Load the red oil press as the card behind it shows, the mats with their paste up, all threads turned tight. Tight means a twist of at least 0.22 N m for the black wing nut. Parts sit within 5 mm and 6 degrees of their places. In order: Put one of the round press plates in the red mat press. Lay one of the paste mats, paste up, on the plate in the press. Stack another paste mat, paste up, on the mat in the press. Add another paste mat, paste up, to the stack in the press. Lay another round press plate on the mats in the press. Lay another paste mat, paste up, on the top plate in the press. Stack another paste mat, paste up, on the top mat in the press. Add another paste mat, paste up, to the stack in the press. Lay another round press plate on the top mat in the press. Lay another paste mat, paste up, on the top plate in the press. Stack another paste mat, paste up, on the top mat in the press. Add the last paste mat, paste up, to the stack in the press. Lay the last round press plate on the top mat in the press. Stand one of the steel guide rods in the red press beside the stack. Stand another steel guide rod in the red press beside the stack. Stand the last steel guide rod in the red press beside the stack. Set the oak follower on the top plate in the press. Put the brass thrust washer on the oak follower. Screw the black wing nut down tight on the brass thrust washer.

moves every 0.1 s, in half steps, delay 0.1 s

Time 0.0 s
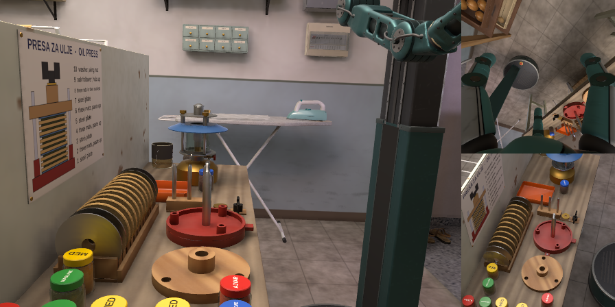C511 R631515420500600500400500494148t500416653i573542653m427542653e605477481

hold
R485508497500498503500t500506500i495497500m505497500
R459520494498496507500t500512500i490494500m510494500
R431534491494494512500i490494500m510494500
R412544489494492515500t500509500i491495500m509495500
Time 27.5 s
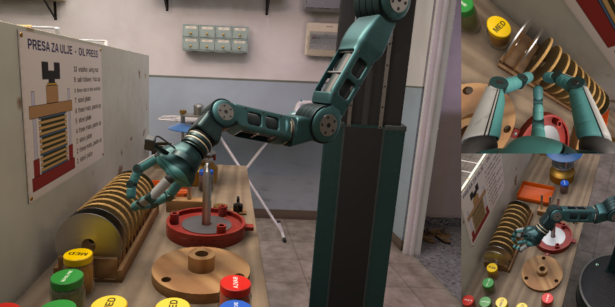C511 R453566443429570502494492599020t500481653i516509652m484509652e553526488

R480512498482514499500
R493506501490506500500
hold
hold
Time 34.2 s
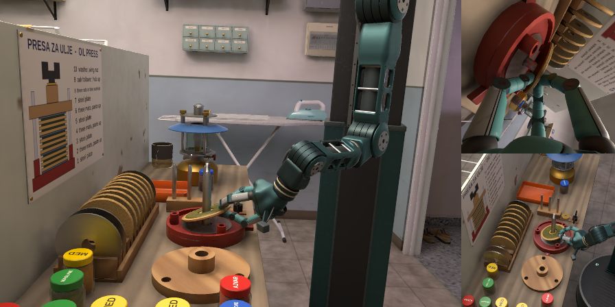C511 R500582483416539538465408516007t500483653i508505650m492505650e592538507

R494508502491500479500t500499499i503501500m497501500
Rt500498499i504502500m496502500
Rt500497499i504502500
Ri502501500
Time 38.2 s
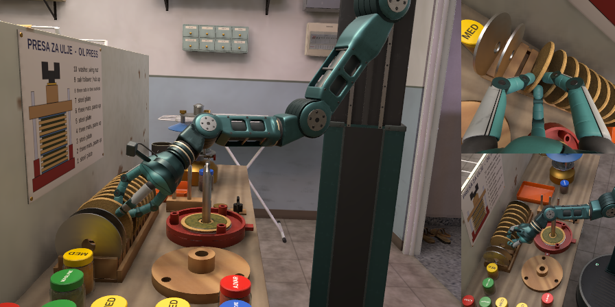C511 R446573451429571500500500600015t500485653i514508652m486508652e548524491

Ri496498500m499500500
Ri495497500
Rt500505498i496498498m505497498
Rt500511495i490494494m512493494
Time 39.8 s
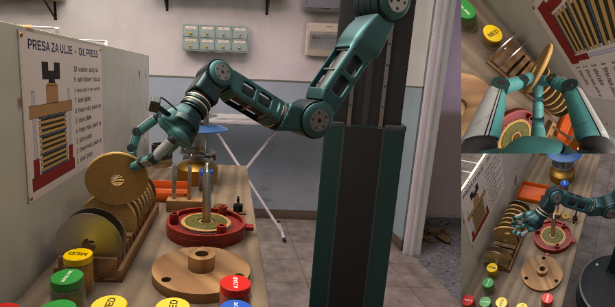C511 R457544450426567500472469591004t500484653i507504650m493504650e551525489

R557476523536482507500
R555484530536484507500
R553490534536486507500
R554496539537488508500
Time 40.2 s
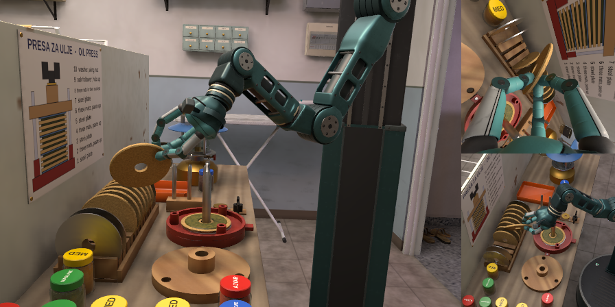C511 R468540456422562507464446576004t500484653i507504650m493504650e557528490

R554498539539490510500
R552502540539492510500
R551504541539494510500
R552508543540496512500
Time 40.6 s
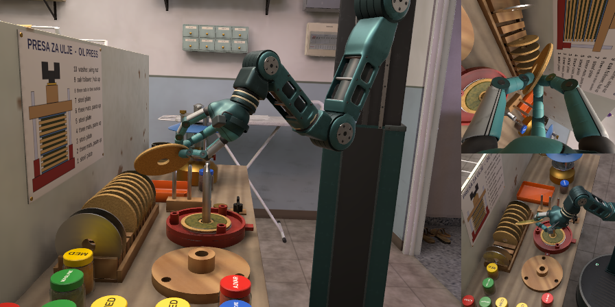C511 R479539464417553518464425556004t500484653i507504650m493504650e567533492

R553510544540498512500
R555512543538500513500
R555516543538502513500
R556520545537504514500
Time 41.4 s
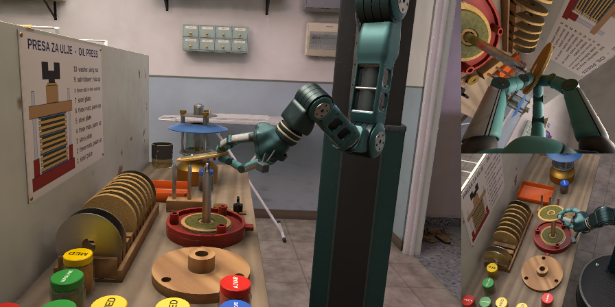C511 R500545482411523539480403512004t500484653i506504650m494504649e591538506

R509504508
hold
hold
R499522498
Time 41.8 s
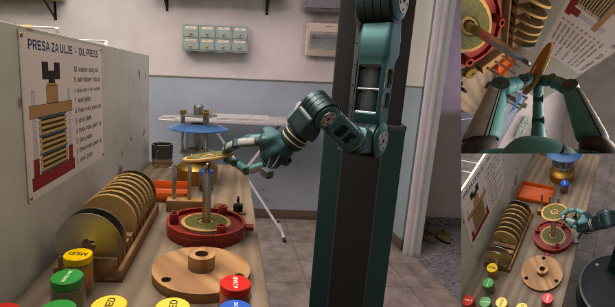C511 R501546483411521540481402509004t500484653i506504650m494504649e592538507

R499544498499500496500
R500562500498500494500
R500568500497500493500
R499582498497500493500
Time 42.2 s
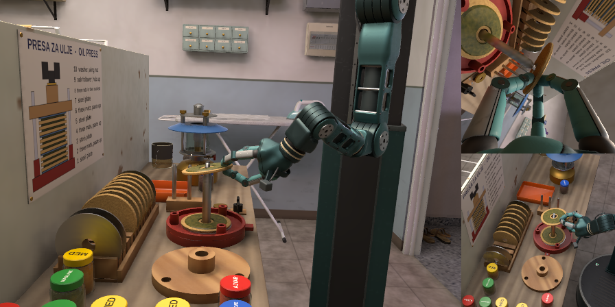C511 R501557483412525540477403510004t500484653i506504650m494504649e594538508

R497590500497500493500
R498586501497500493500
R500574503497500493500t500513494i490494493m509494494
R500558500497500493500t500504498i497498498m503498498
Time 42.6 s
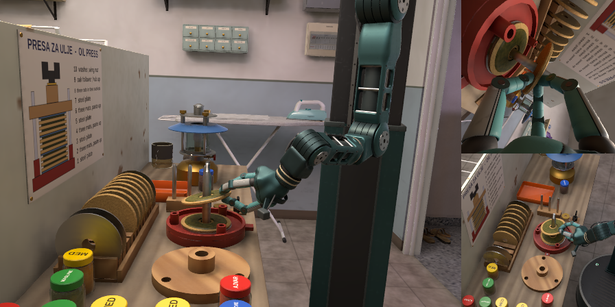C511 R500575483413530540473405512004t500484653i506504650m494504649e594538508

R498546501495500491500t500499500i501500500m499500500
R496530501492498483500t500499500i501501500m499501500
R494516502490498478500t500499500i502501500m498501500
R494506502493500482500t500499499i502501500m498501500
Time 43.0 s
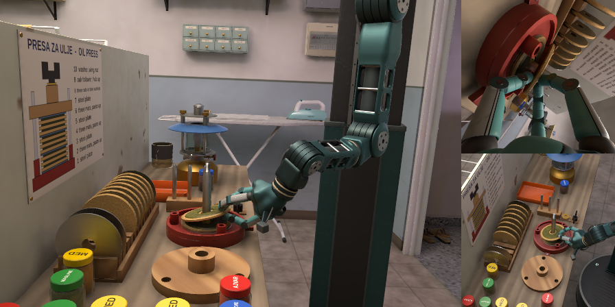C511 R500582484417541537463409517008t500481653i508505650m492505650e592538507

R497502503497500493500t500497499i503502500m497502500
hold
Rt500498500
R502500499t500499500
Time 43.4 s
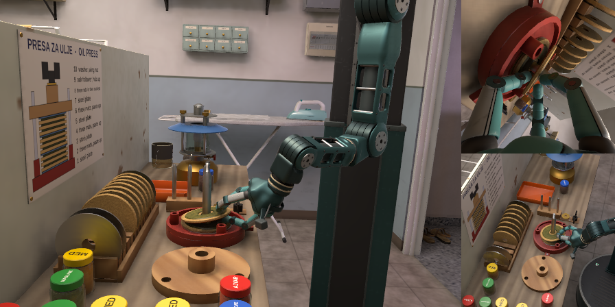C511 R500583484418544537460410518015t500477653i511506650m489506650e592538506

R500504500498500491500
R497508500491500479500
R507508497490500478500t500501500
R526502487493500485500i504503502m495503503
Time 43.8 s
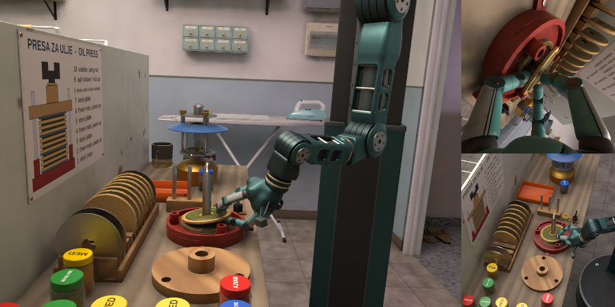C511 R500584483423554534451416522016t500477653i511506650m489506650e590538505

R536490484492504493500t500504499i506503502m494503502
R530474486484508500500t500505499m495503502
R510468487477512503500
R487472484471516505500t500501500
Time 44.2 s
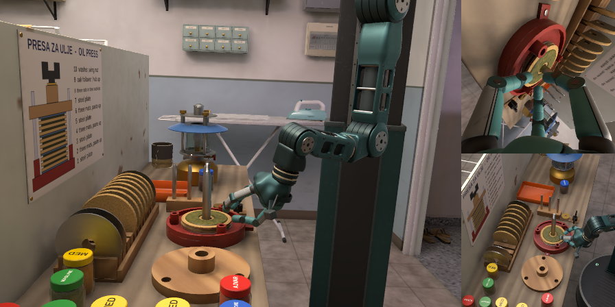C511 R506580480426559532450420533021t500481652i516509652m484509652e592538507

R465476479467520503500
R452476475465520505500
R441476471465520505500
R435478470465518505500
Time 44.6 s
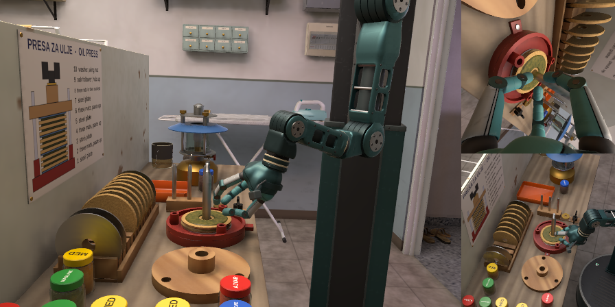C511 R497575475428564528459429558021t500481652i517510652m484509652e586538503

R429478469464518506500
R427478469464518506500
R424478469465518505500
R421478468465516505500
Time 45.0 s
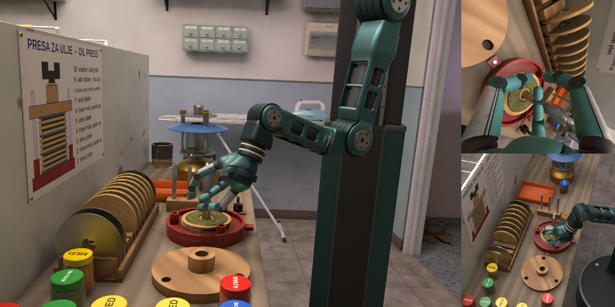C511 R482571469429568520470446578021t500481652i517510652m484509652e575536499

R422478470465516505500
R425480473465518505500
R428482473464518503500
R430486477463516504500
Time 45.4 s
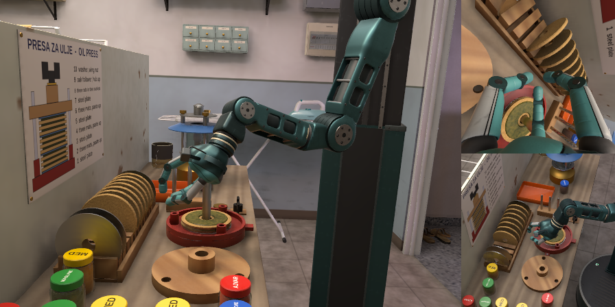C511 R466567462430570512483467593021t500481652i517510652m484509652e564532496

R435490480464516503500
R442496485464518503500
R453504489467518503500
R466512496471516503500
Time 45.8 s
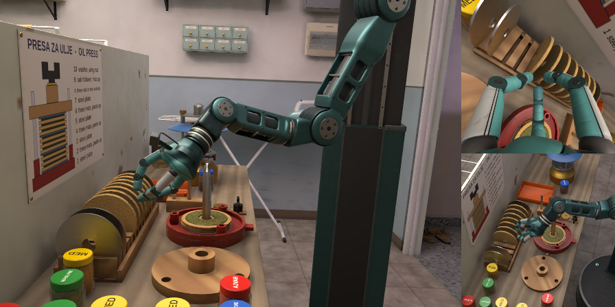C511 R453566459429571504496491599021t500481652i517510652m484509652e556529495

R480512498480510501500
hold
hold
hold
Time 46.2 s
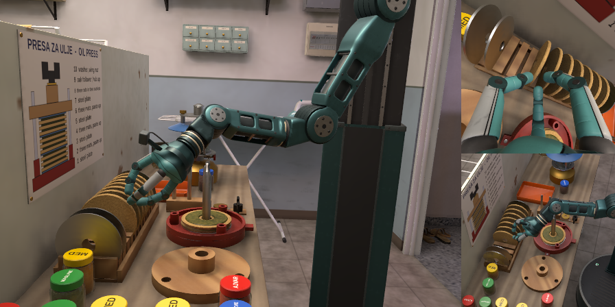C511 R451568458429571500500500600021t500481652i517510652m484509652e555528495

R500502500
R491510502
R480520501t500502500i498499500m502499500
R474524500498500501500t500504500i496498500m503498500
R477522500
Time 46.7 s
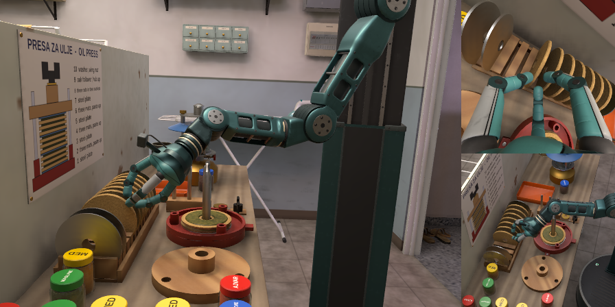C511 R448571458429571500500500600020t500482652i516509652m484509652e552527495

R486516501t500504500i496498500m504498500
Rt500499500i496498500m504498500
Ri496498500m501499500
Ri495497500m499501500
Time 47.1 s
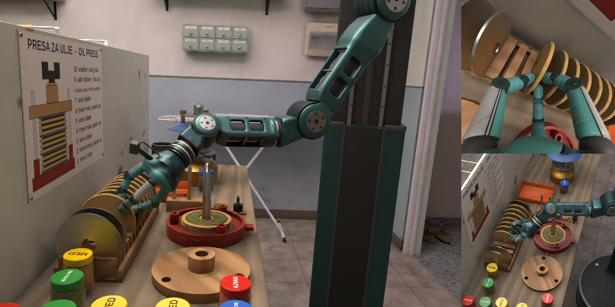C511 R446573459429570500500500600014t500483653i512507653m488507653e550525495

Ri495497500
Rt500504498i496498497m504497498
Rt500510496i490494493m512493494
Rt500516492i485491488m519489489
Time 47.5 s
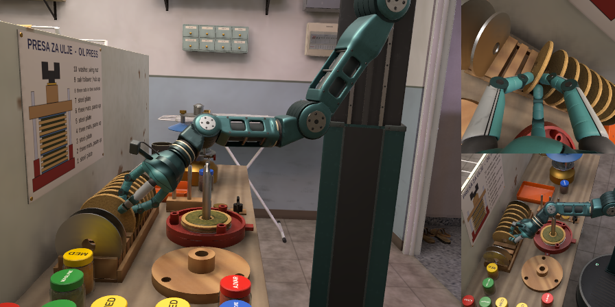C511 R446573459429570500500500600011t500483652i509505652m488507652e550525495

R500496500t500516492i485491489
R500476500t500516492i487492491m512493492
R500454500i488492492m511493493
R500434500503498500500i488492492m510493493
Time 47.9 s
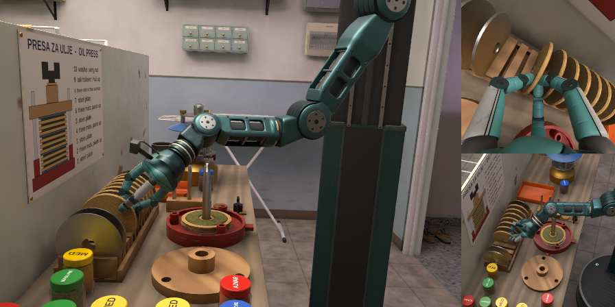C511 R446569458429570500500500600004t500483652i506504650m494504649e550526495

R504426499507494502500i489491492m510493493
R517426496515486506500i489491492m510493493
R536434494523480507500i489491492m510492493
R559444491529476507500i489491492m510492493
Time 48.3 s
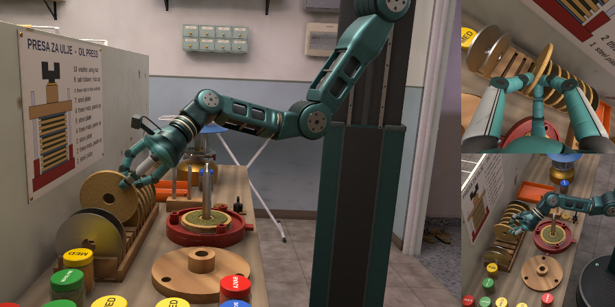C511 R448556458427569500493493600004t500483652i506504650m494504649e552527495

R575450491530478509500i490490492m509492493
R581462499533480509500i490490492m509492493
R580468507536484510500i490490492m509492493
R572476517537488508500i491490493m509491494
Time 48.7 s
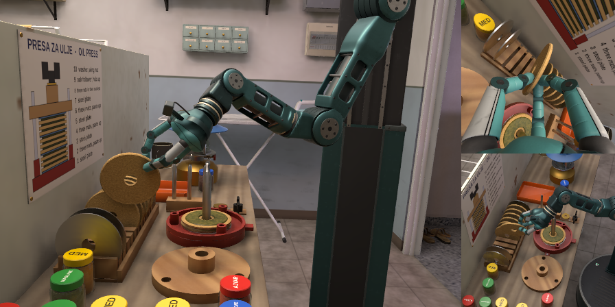C511 R463546458423564503480471593004t500483652i506504650m494504649e561531494

R564482523537490508500i491489493m509491494
R555486527537490508500i491489493m508491494
R551488528536492507500t500517491i491489492m508491493
R548488528538494506500i491488492m508490493
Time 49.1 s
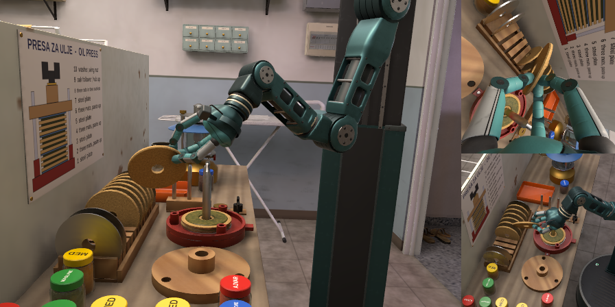C511 R477542464418556514475444579004t500483652i506504650m494504650e570534495

R544490529539494507500i492488492m508490493
R541492529539496507500t500516492i492488493m508490494
R538494528539496507500i492488493m508490494
R538498528539496504500i492488493m507490494
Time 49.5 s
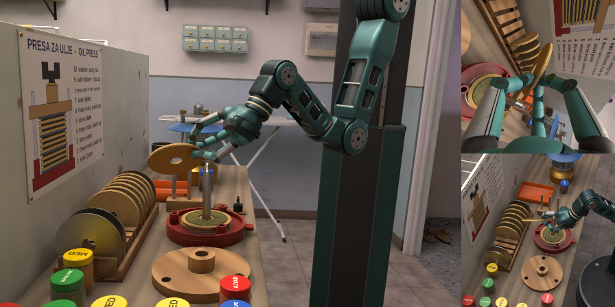C511 R485540469415548524476425562004t500483652i506504650m493504650e576536496

R538502528539496504500i493488493m507490494
R538508528538498506500t500517491i493488493m507490494
R538514531539498507500i493488493m507490494
R538520531539498507500i493488493m507490494
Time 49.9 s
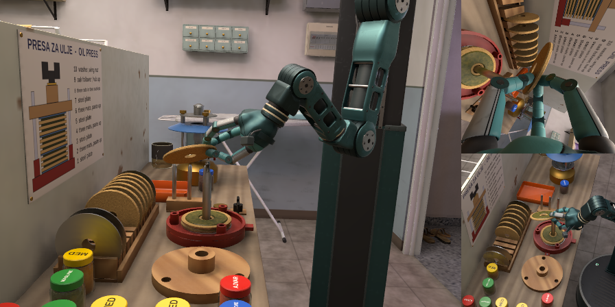C511 R492541475413536534478411539004t500484652i506504650m493504650e584537500

R538524531538498506500i493487493m507490494
R535522528535498505500i494487493m506490494
R530520525529498505500i494487493m506490494
R518512513518498503500i494487493m506490494
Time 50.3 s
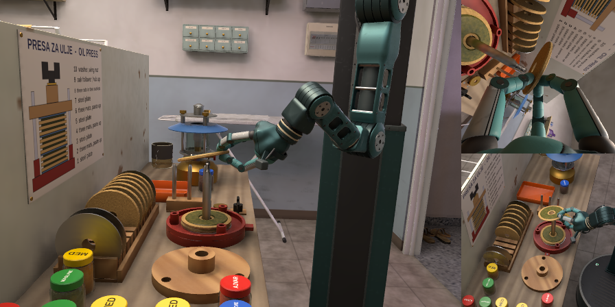C511 R500545482411523540481403513004t500484652i506504650m493504650e592538506

R507504505i494487494m506490494
Ri494487494m506489494
Ri494487494m506489494
R500504500i494487494m505489495
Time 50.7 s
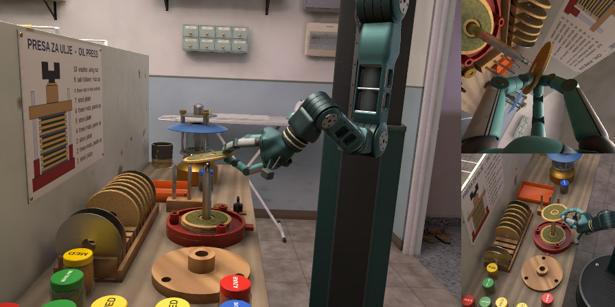C511 R501546483411520540482402508004t500484652i506504650m493504650e592538507

R500522503499500498500i494487494m505489495
R500544503497500497500i494487494m505489495
R498560501498500494500i494488494m505489495
R498570501498500494500i494488494m505488495
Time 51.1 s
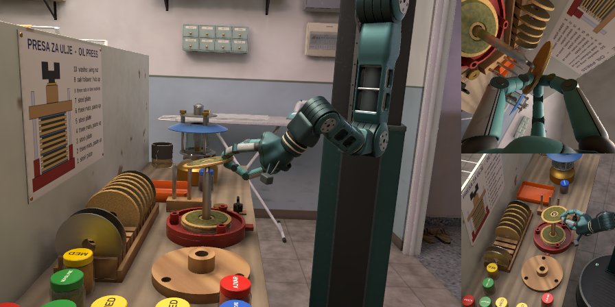C511 R501552483411522540480402509004t500484652i506504650m493504650e593538508

R500580500498500494500i494488494m505488495
R500588500498500494500i494488494m505488495
R500582500496500495500i494488494m504488494
R500568500496500495500t500513494i494493496m504491496
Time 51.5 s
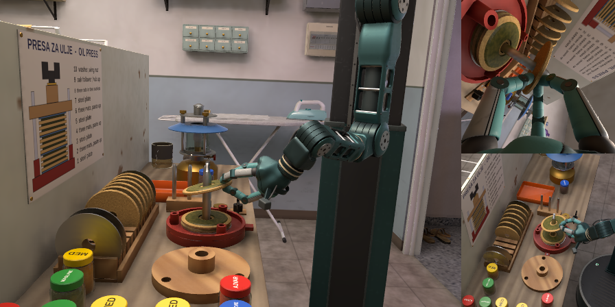C511 R501571484412526540476403511004t500484652i506504650m493504650e594538509

R500550500497500493500t500505498i499497499m501497499
R498536501496500488500t500499500i501500500m499500500
R496524501492500481500t500499500i501501500m499501500
R496512501488500476500t500499500i502501500m498501500
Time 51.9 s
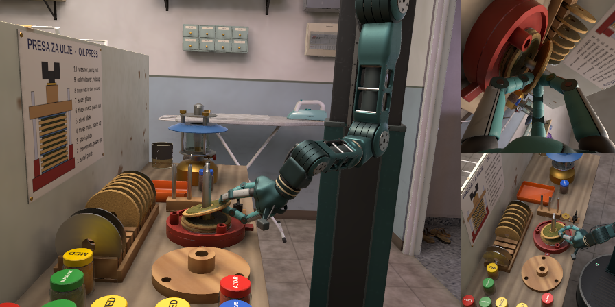C511 R501579484414532540470405513007t500481653i507504651m492504650e593538508

R496504501491498482500t500499499i502501500m498501500
Rt500498499i503502500m497502500
Rt500498499
hold
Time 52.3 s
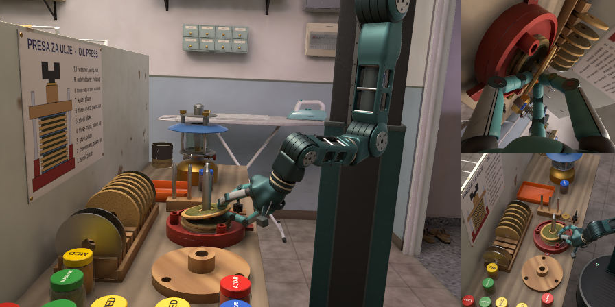C511 R500581484418543537461410518012t500479652i510506651m490506650e592538507

hold
R498504501494500487500
R498508501490500478500
R509506495490500478500
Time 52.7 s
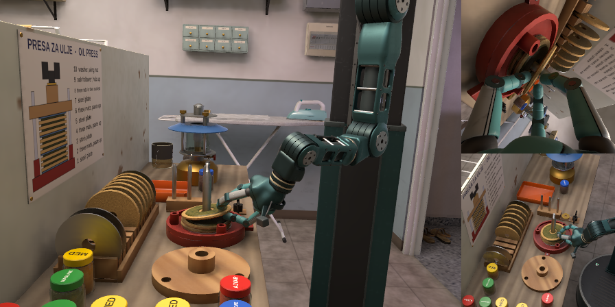C511 R500581484420548536456413520015t500478652i511506651m489506650e591538506

R523500487492502483500i501501501m498501502
R532488485492502491500t500505498i495497498m504498499
R530476486489504499500t500511496i489493494m510494494
R517470483481510505500t500514494i485491490m516491490
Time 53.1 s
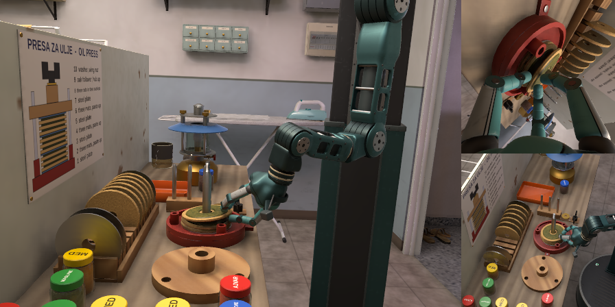C511 R505581482426558533448419526012t500480651i509505651m489506651e592538507

R498472476472514507500t500511495i489494492m512493492
R478478463468516508500t500496504i510506504m492505504
R464482455468516508500m491505504
R452484443468516508500m491505504
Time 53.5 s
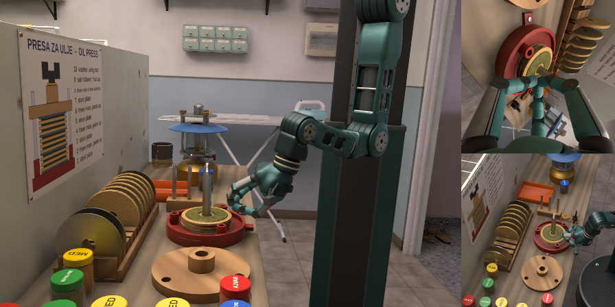C511 R504575476426561529455423546004t500487649i508505649m492505649e590538505

R446486438465514508500
R439486433465514508500m498501501
R435486432465514508500
R433486429465512508500
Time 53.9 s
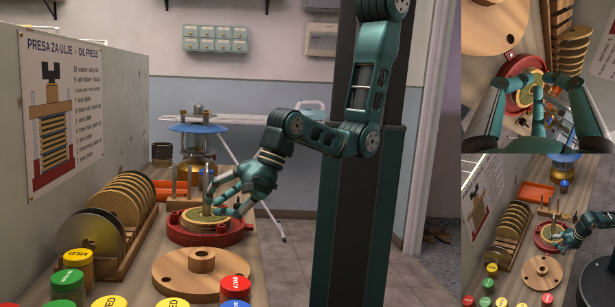C511 R490572460425563521467437570018t500483652i515509652m485509652e580537498

R430488428464512506500
R430488428465512505500
R430486428465514505500
R432488431465514505500
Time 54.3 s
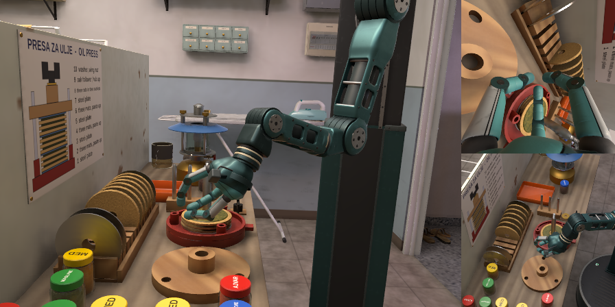C511 R477570447425564514475453584018t500483652i515509652m484509653e569533491

R432490434464514506500
R437492440465514508500
R439494446467514506500
R445500454465514505500
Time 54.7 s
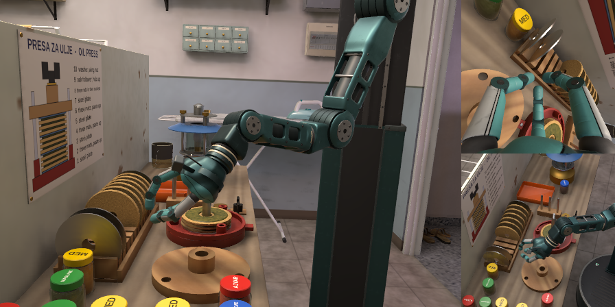C511 R464568434423564506487474596018t500483652i515509652m484509653e559527484

R448504464465516505500
R460510478470516504500
R473514491477514503500
R486512498487508503500
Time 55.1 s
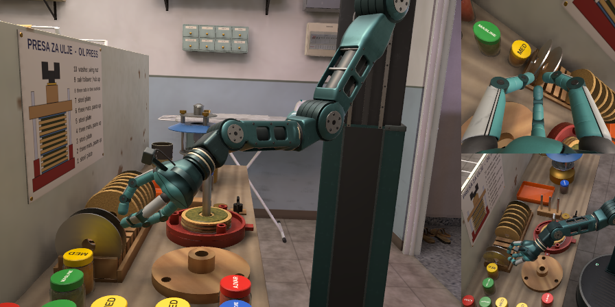C511 R454569427422563501498496600018t500483652i515509652m484509653e553523481

hold
hold
hold
hold
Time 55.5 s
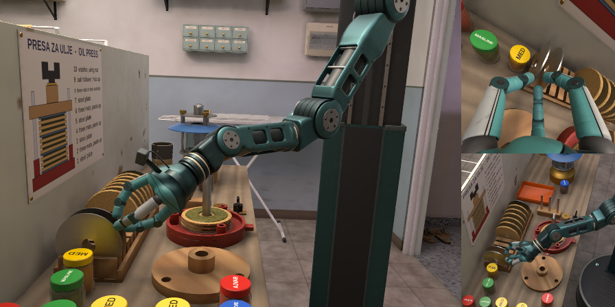C511 R453570427421562500501500600018t500483652i515509652m484509653e552523480

hold
R486510501
R472522500t500503500i498499500m503499500
R464526500t500505500i496498500m504497500
R467524501t500505500
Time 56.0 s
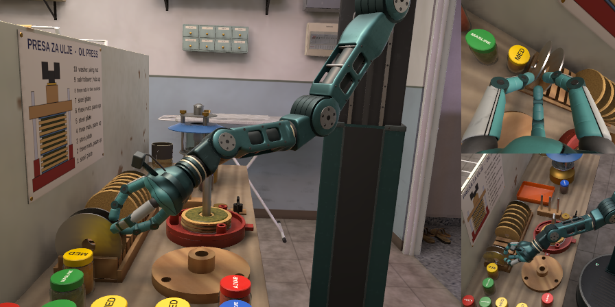C511 R449573427421562501501500600016t500484652i515508652m485508653e547519478

R478516502t500505500i496498500m505497500
Rt500505500i496498500m505497500
Rt500500499i496498500m505497500
Rt500499499i496498500m501500499
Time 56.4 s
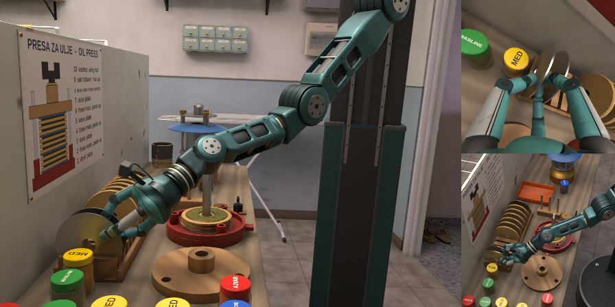C511 R445576427421562501501500600007t500489653i511506653m490506653e543515477

Rt500499499i495497500m500500499
Ri495497500
Rt500506498i493496496m507496497
Rt500518490i479488483m522487484
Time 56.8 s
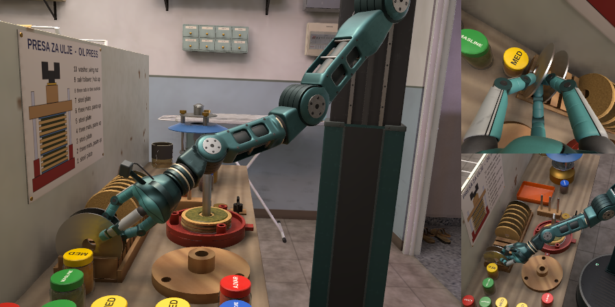C511 R445576427421562500501500600005t500487653i507504654m491505652e543515477

R502496499t500529481i468481468m534480470
R500476500t500531477i465480463m535480464
R499452498t500530478m534480466
R500432500504498502500
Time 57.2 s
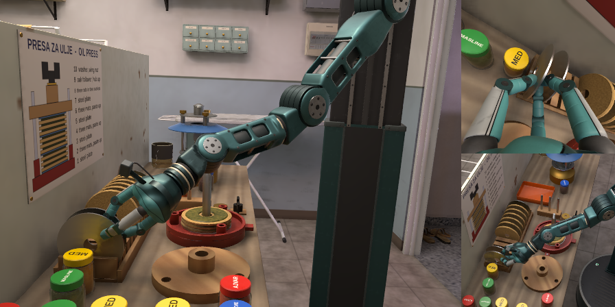C511 R445573427422562500500500600000t500490651i505503651m495503650e545517478

R503424500507496502500t500529479i466480465
R512426496520494502500
R522430492531492503500
R537436488537490504500
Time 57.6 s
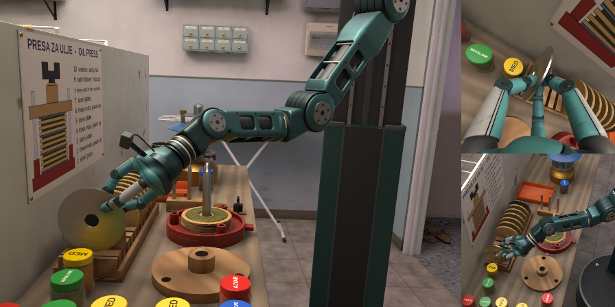C511 R447559427421561504497490599000t500490651i505503651m495503650e548519478

R550442488538490503500
R559450497538492503500
R560458508538492503500
R557468523538492503500
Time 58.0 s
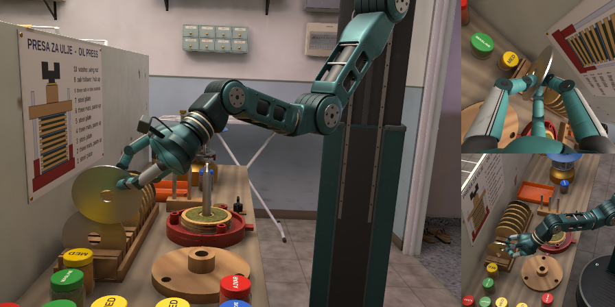C511 R457548426419558514491465593000t500490651i505503651m495503650e553521475

R553476534539494504500
R550486547541494503500
R549490555540494502500
R547494562540494502500
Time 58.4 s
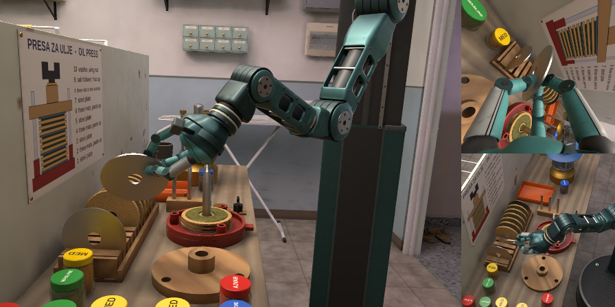C511 R469543436417550526487438577000t500490651i505503651m495503650e560525477

R547496568540494502500
R546498573540494502500
R546498576540492502500
R548500579540492502500
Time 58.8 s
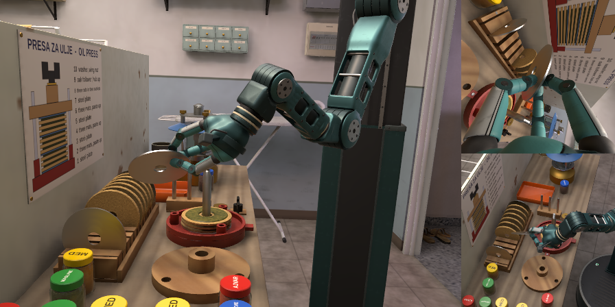C511 R477542449416542534485421560000t500490651i505503651m495503650e568531483

R548500582540492502500
R549504584540492502500
R552506587540492502500
R556510589538492500500
